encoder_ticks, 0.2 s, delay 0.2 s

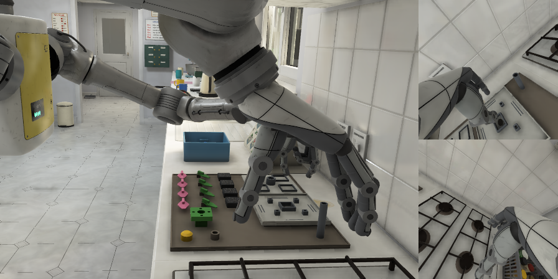R joints 66 108 -70 101 -88 48 -155, 547 -526 302, 0 0 -100, 98 -18 0, 104, tips 9 -10 133, 25 112 135, 6 113 135, -11 113 131. L joints 60 23 -52 83 33 -77 51, 770 27 146, -1 1 -100, -98 18 1, 27, tips 14 -21 134, 17 -80 135, 7 -47 80, -11 -43 71. Torso joints 851. Base. Camera 397 -886 479, 13 96 -25, 99 -13 3
2797,3282,1254,3201,1042,2598,288,104,9,-10,133,25,112,135,6,113,135,-11,113,131,2730,2310,1461,2991,2425,1172,2623,27,14,-21,134,17,-80,135,7,-47,80,-11,-43,71,851,0,0,2048

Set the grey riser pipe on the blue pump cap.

2799,3283,1255,3203,1042,2601,289,104,9,-10,133,25,112,135,7,113,135,-11,113,131,2817,2169,1422,2777,2423,1256,2617,27,14,-20,134,16,-80,135,7,-47,81,-11,-43,71,850,0,0,2048
